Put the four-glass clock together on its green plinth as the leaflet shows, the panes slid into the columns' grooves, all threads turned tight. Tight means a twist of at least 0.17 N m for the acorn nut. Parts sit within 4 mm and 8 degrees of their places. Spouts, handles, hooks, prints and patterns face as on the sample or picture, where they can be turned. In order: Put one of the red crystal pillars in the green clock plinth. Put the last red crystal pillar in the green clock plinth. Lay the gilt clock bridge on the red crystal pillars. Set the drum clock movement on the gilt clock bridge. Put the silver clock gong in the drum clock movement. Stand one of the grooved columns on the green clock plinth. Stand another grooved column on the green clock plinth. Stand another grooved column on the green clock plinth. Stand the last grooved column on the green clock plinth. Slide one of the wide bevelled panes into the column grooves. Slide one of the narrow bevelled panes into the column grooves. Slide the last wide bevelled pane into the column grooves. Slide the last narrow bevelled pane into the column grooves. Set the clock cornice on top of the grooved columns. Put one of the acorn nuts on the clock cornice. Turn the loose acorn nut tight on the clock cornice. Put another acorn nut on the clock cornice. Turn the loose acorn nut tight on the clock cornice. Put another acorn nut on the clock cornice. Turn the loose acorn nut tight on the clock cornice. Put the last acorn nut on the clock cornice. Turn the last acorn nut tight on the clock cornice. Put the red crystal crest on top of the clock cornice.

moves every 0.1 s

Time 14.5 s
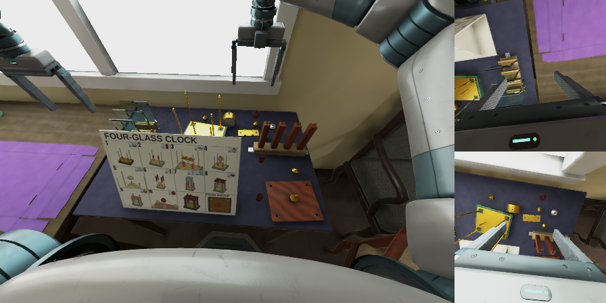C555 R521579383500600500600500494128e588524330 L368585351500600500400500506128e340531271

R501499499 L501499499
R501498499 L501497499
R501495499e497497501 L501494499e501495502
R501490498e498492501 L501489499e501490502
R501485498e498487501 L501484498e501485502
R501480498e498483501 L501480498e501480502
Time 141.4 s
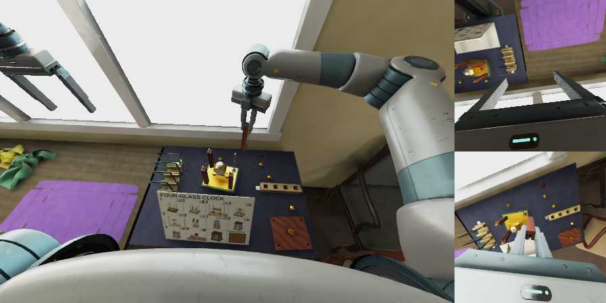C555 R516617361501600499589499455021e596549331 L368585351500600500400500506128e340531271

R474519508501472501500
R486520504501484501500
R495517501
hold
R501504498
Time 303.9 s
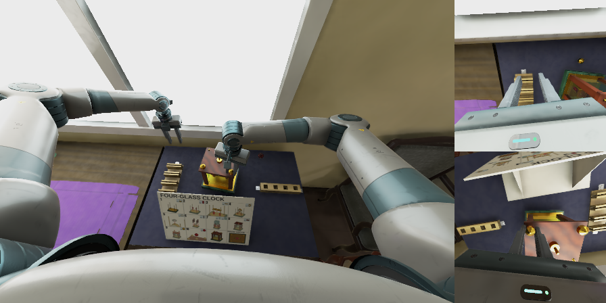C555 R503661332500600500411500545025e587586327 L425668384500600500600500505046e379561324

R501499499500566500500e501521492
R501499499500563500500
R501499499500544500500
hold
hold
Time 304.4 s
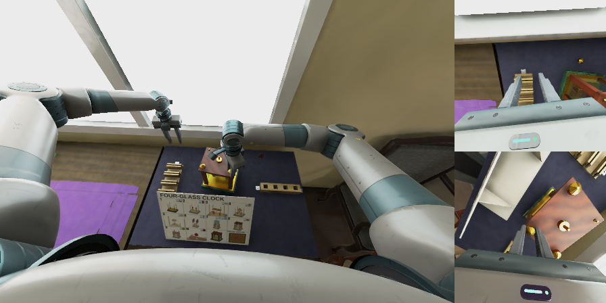C555 R503660333500600500460500591025e587594324 L425667384500600500600500505046e378561324

R501499499501501500500
hold
hold
R501500499500477500512
R501500499501455500500
R501499499501440500500
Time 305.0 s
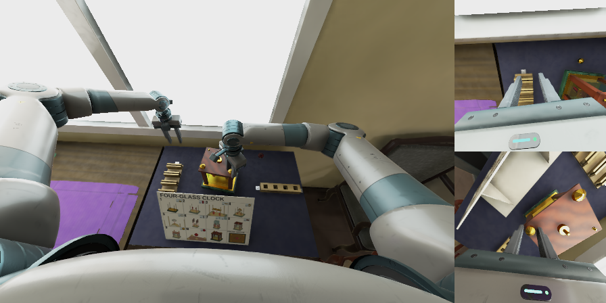C555 R503661333500600500440500580037e587592324 L425668384500600500600500505046e378561324

R501498498500436500500e500477509
R500499498500435500500
R501499499500435500500
R501499498500436501500
R501499499500436501500e499479507
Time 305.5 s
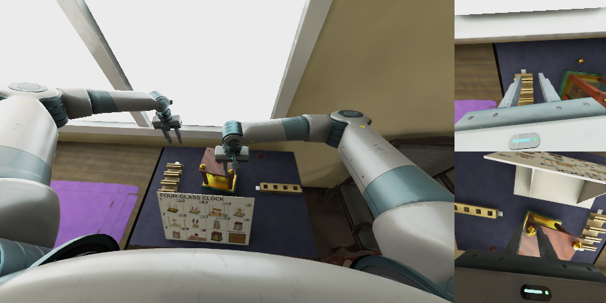C555 R503661332500600500400500493037e587583328 L425668384500600500600500505046e378561324

R501499499500435500500
R501499499500435500500
R501499499500435500500
R501499499500436500500
R501498499500435500500
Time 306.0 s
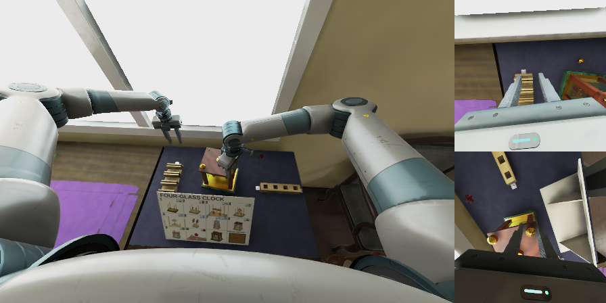C555 R503661333500600500452500412037e586574331 L425668384500600500600500505046e378561324

R501499498500435500500e495483505
R500499499500435500500
R501499499500436500500
R501499499500436500500
R501499498500435500500e494483504
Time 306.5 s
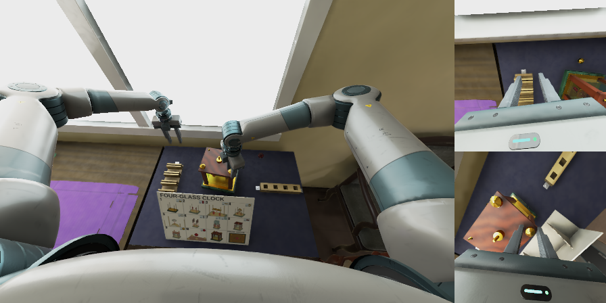C555 R503661332500600500548500413037e584567333 L425668384500600500600500505046e378561324

R501499499500435500500
R501499499500435500500
R501499499500435500500
R501499498500435500500
R500499499500435500500
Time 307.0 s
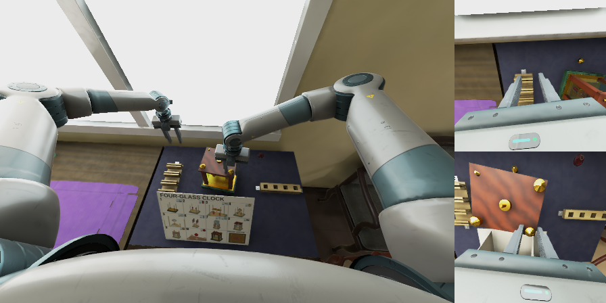C555 R503660332500600500600500495037e581560334 L425667384500600500600500505046e378561324

R501499498500436500500e491485503
R501499499500436500500
R501499499500435500500
R501499499500435500500
R501499498500439500500
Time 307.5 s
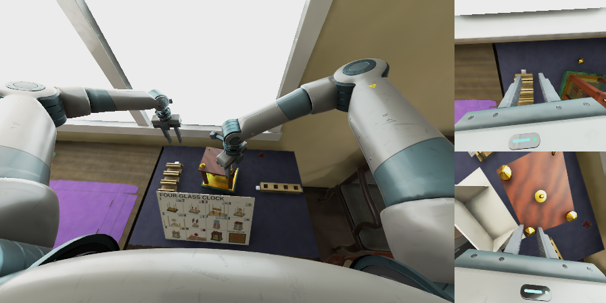C555 R503659332500600500558500581037e578553335 L425666384500600500600500505046e378560324

R501499499501458500500
R501499499501479500500
hold
hold
R501499499500500500500
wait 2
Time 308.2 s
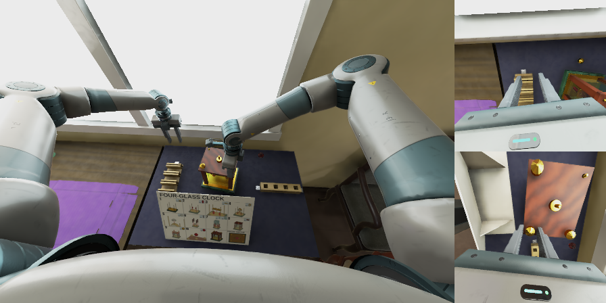C555 R503659332500600500525500597037e577551335 L425666384500600500600500505046e378560324

R501499499500522500463
R501499499500544500500
R501500498500560500500
R501500499500564500500
R501500499500565500500e503511499
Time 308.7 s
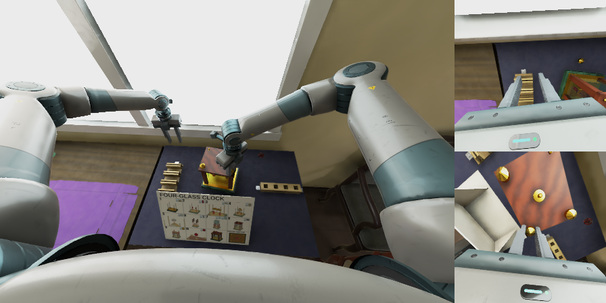C555 R503659332500600500576500564025e579555335 L425666384500600500600500505046e378560324

R501500499500565500500
R501500499500565500500
R501500499500562500500
R501500499500550500500
R501500499500536500500
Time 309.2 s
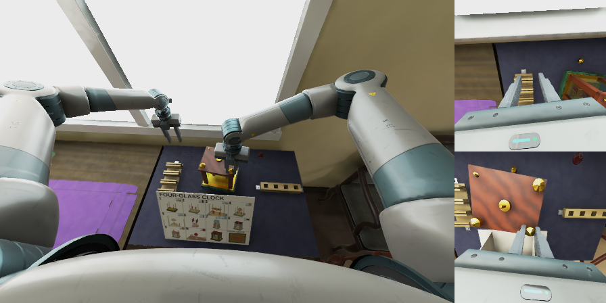C555 R503658332500600500597500475025e581559334 L425665384500600500600500505046e378560324

R501499499500526500500
R501499499500522500500
R501499499500521500500
R501499499500524500500
R501499499500536500500
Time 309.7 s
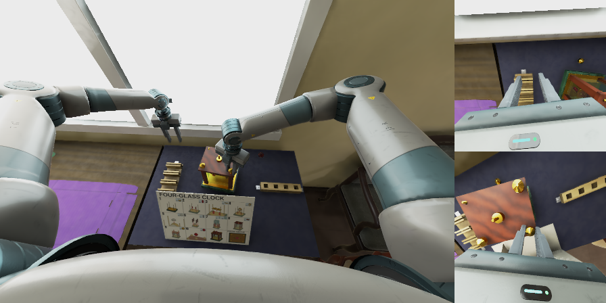C555 R503658332500600500581500441025e583562334 L425665384500600500600500505046e378560324

R501500499500550500500e503509498
R501500499500560500500
R501500499500562500500
R501500499500550500500
R501500499500536500500
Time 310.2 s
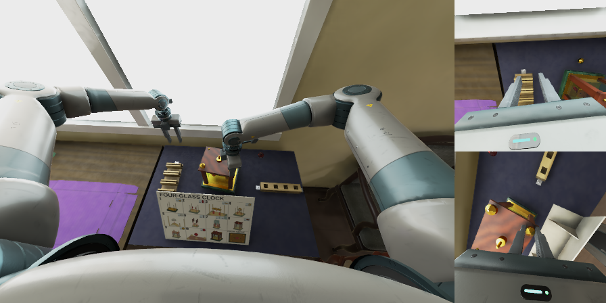C555 R503659332500600500511500401025e584568333 L425666384500600500600500505046e378560324

R501499499500526500500
R501499499500522500500
R501499499500521500500
R501499499500524500500
R501499499500536500500
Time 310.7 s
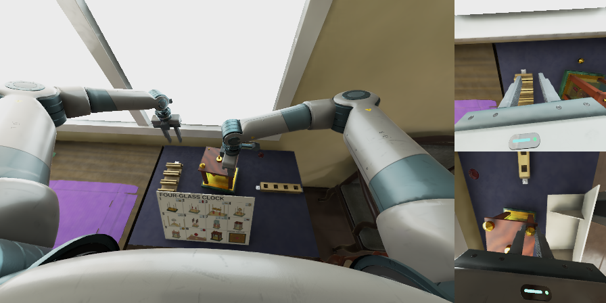C555 R503659332500600500474500404025e585571332 L425666384500600500600500505046e378560324

R501500499500550500500
R501500499500560500500e504516495
R501500499500561500500
R501500499500550500500
R501500499500536500500
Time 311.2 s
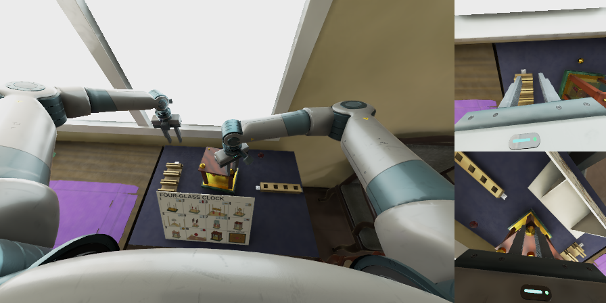C555 R503660332500600500411500453025e586578330 L425666384500600500600500505046e378560324

R501499499500526500500
R501499499500522500500e501504499
R501499499500521500500
R501499499500524500500
R501499499500536500500
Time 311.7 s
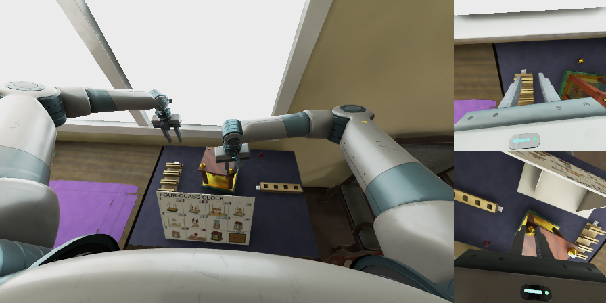C555 R503659332500600500401500490025e587580329 L425666384500600500600500505046e378560324

R501500499500550500500
R501500499500560500500
R501499499500564500500e501518493
R501500499500565500500
R501500499500561500500
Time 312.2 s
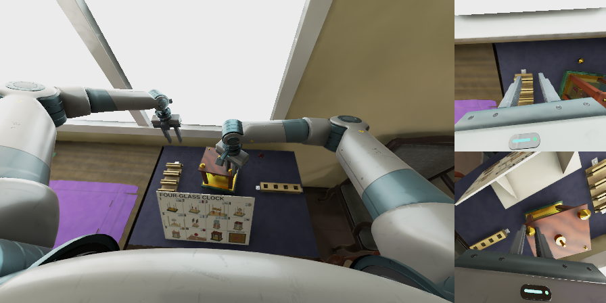C555 R503659332500600500429500570025e587588326 L425666384500600500600500505046e378560324

R501499499500542500500
R501499499500521500500
hold
hold
hold
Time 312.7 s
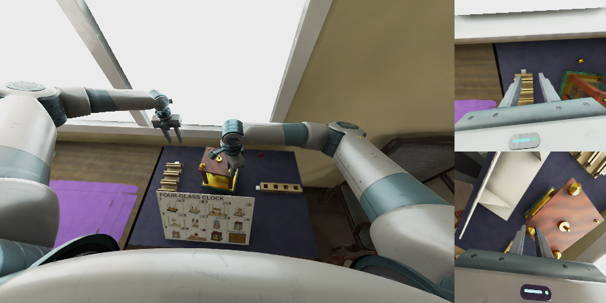C555 R503660332500600500459500591025e587592324 L425666384500600500600500505046e378560324

R501499499500478500512
R501499499500456500500
R501499499500440500500e500478509
R501500499500436500500
R501499498500435500500
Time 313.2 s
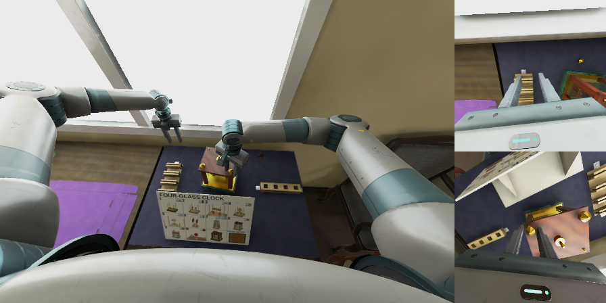C555 R503660332500600500414500550037e587586327 L425666384500600500600500505046e378560324

R501499498500435501500
R501498499500435501500
R501499499500435500500e498479507
R501499499500436500500
R501499499500436500500
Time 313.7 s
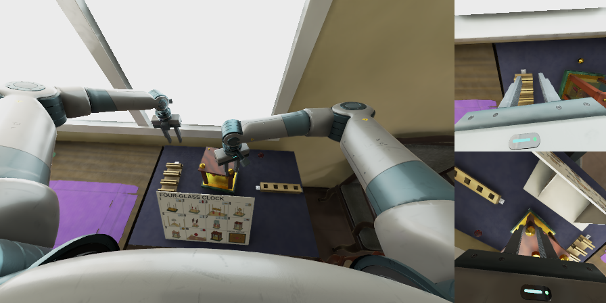C555 R503660332500600500411500454037e586577330 L425666384500600500600500505046e378560324

R501499499500436500500
R501499499500435501500
R501499498500435501500e496481505
R501499499500435500500
R501499499500435500500
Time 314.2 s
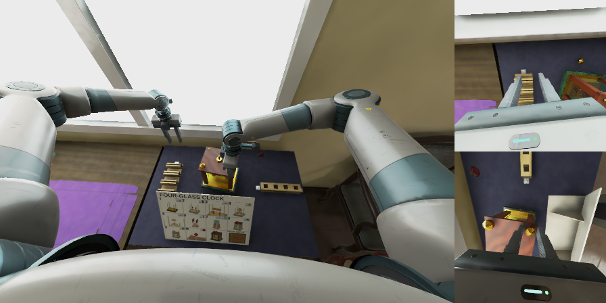C555 R503659332500600500491500400037e584569332 L425666384500600500600500505046e378560324

R501499499500435500500
R501499499500435500500
R501499498500435500500
R501499498500435500500
R501499499500436500500e494485503
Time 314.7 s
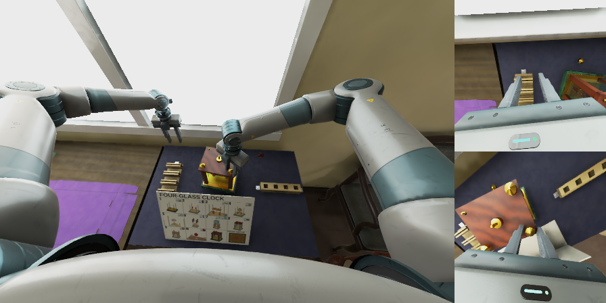C555 R503659332500600500580500439037e583563333 L425666384500600500600500505046e378560324

R501499499500436500500
R501499499500435500500
R501499499500435500500
R501499498500435500500
R501499499500435500500e494487502
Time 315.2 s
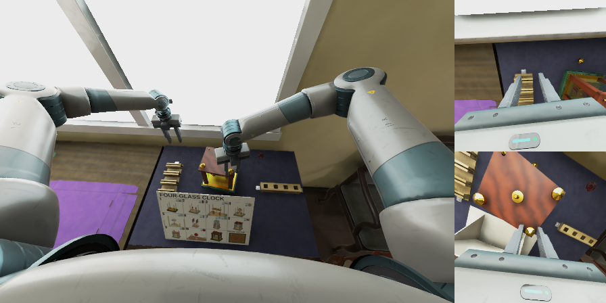C555 R503660332500600500594500534037e580557334 L425666384500600500600500505046e378560324

R501499499500435500500
R501499499500435500500
R501499499500439500500
R501499498500458500500
R501499499500479500500
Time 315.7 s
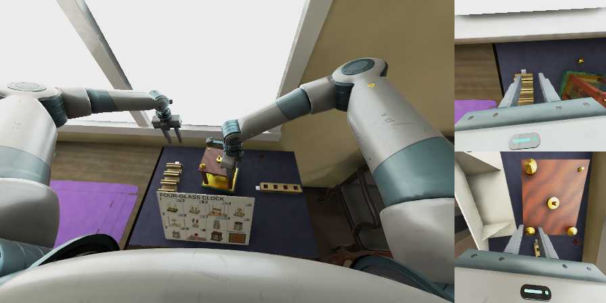C555 R503660332500600500529500596037e578553335 L425667384500600500600500505046e378561324

hold
R501499499
hold
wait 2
R501499499501522500463e500502500
R501500499501545500500
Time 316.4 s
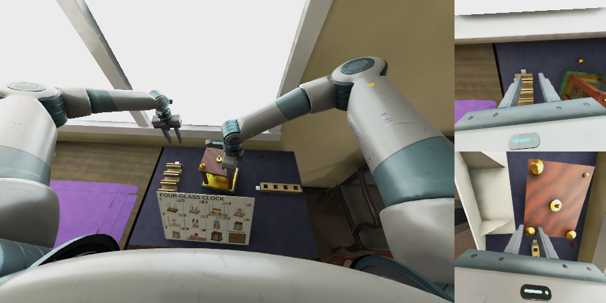C555 R503660332500600500530500595025e577552335 L425667384500600500600500505046e378561324

R501499499500560500500
R501499499500564500500
R501499499500565500500e506513498
R501499499500565500500
R501500499500565500500
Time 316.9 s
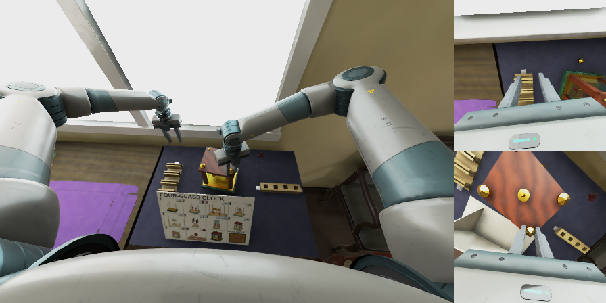C555 R503660332500600500595500530025e580558334 L425667384500600500600500505046e378561324

R501500499500565500500e506513498
R501499499500565500500
R501499499500565500500
R501499499500565500500
R501499499500565500500
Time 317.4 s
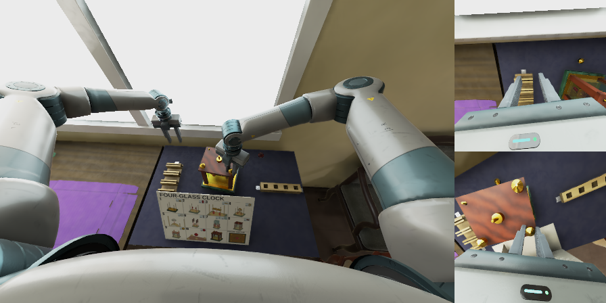C555 R503660332500600500576500435025e583563333 L425666384500600500600500505046e378560324

R501500499500565500500e504514497
R501500499500565500500
R501499499500565500500
R501499499500565500500
R501499499500565500500
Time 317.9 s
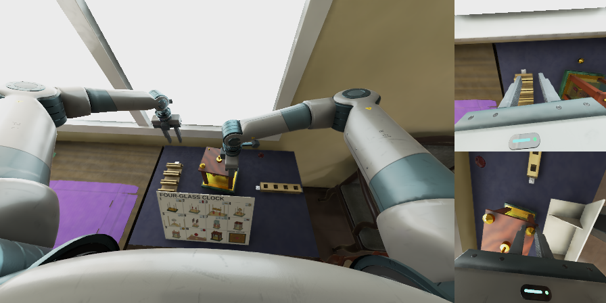C555 R503660332500600500486500401025e585570332 L425667384500600500600500505046e378560324

R501499499500565500500e503516496
R501500499500565500500
R501500499500565500500
R501499499500565500500e503517495
R501499499500563500500
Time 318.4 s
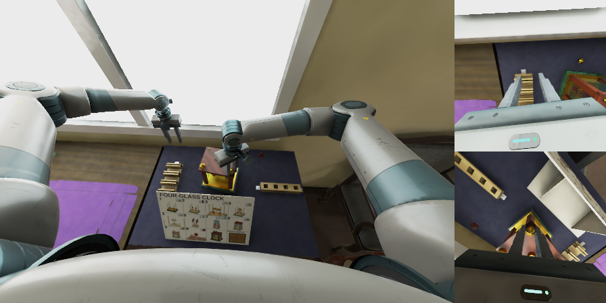C555 R503660332500600500409500459025e586578330 L425666384500600500600500505046e378560324

R501499499500550500500
R501499499500536500500
R501499499500526500500
R501499499500523500500
R501499499500522500500
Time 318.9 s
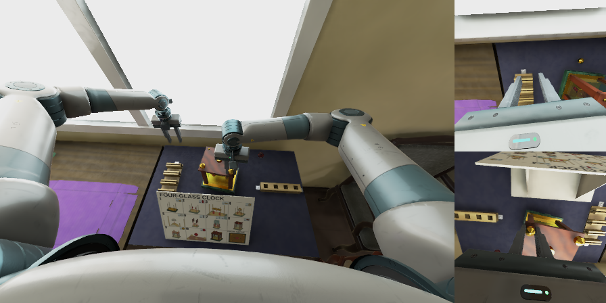C555 R503660332500600500401500517025e587583328 L425666384500600500600500505046e378560324

R501499499500524500500
R501499499500536500500e501509496
R501499499500550500500
R501499499500560500500
R501499499500560500500
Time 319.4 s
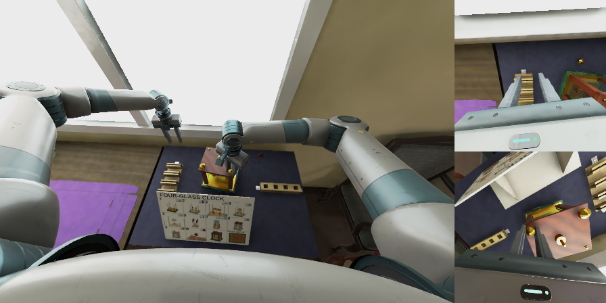C555 R503660332500600500430500571025e587589326 L425667384500600500600500505046e378560324

R501499499500542500500
R501499499500521500500
R501499499500507500500
Re501496502
hold
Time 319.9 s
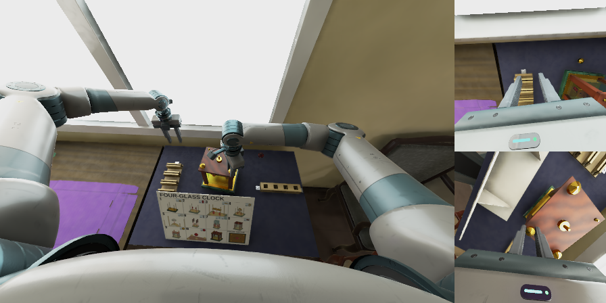C555 R503660332500600500461500592025e587592324 L425667384500600500600500505046e378560324

hold
hold
R501499499500479500512
R501499499500457500500
R501499499500443500500
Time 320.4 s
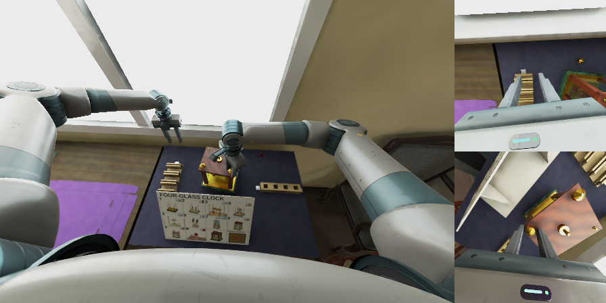C555 R503660332500600500442500581037e587589325 L425666384500600500600500505046e378560324

R501499499500439501500
R501500498500439500500
R501499498500438500500e499479508
R501499498500438500500
R501499499500438500500
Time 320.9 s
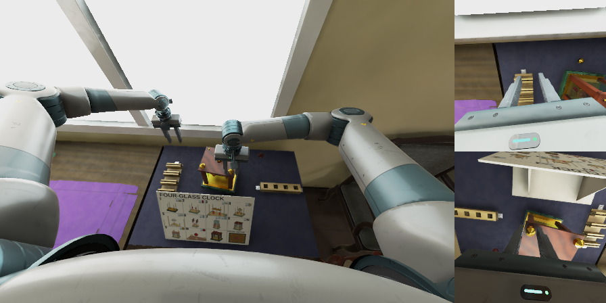C555 R503660332500600500400500500037e587581329 L425666384500600500600500505046e378560324

R501499499500439500500
R501499499500439500500
R501499499500439500500e497482505
R501499499499439500500
R501498499500439500500
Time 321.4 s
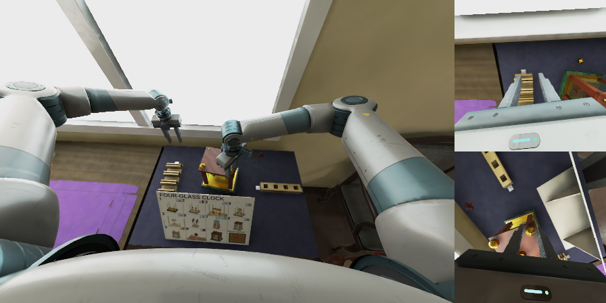C555 R503660332500600500442500418037e585573331 L425666384500600500600500505046e378560324

R501499499500438500500
R501499498500438501500
R501499499499438500500e496484504
R501499499500439500500
R501499499500439500500
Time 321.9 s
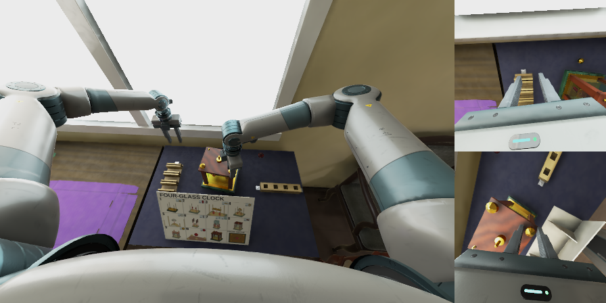C555 R503660332500600500533500406037e583566333 L425667384500600500600500505046e378560324

R501499498500439500500
R501499498500442500500
R501499499500459500500
hold
hold
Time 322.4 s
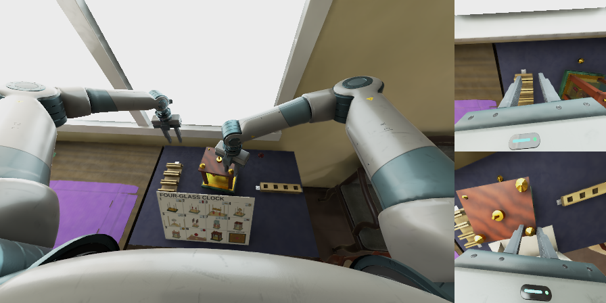C555 R503660332500600500588500452037e582562334 L425667384500600500600500505046e378560324

hold
hold
R501499499500521500463e500501500
R501499499500543500500
R501499499500557500500
